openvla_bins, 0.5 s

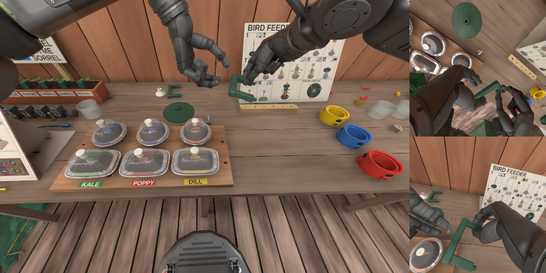R 119 -160 378, -40 51 76, 22 -75 62, 9, tips 15 36 123, 23 60 125, 6 60 124, -10 43 56, -22 42 51. L 37 -162 342, 88 43 21, 42 -50 -76, 32, tips 15 -23 124, 23 -70 125, 6 -71 125, -10 -41 66, -22 -39 60. Base. Camera 394, 1 -63 -77

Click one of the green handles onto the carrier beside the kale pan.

129 129 128 128 128 128 0 128 128 128 127 127 127 128 128 129 128 128 128 128 128 128 135 133 130 122 131 123 85 128 128 128 128 128 128 128 128 128 128 128 128 128 128 128 128 128 128
